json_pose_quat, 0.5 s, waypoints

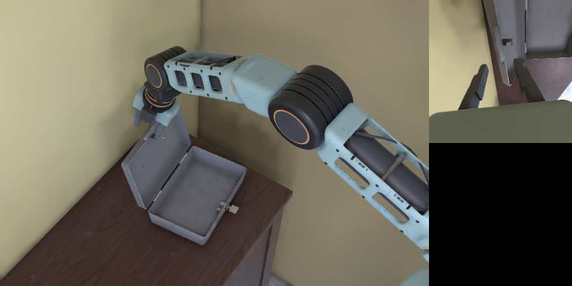R 791 172 1031, 23 12 -97, -86 -43 -26, 45. Camera -101 700 2272, 49 -39 -78, -60 -80 3
{"arm": {"position": [0.791, 0.172, 1.031], "rotation": [0.111, -0.843, 0.522, -0.068], "gripper": 0.045}}

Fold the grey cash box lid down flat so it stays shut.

{"arm": {"position": [0.804, 0.177, 0.992]}}
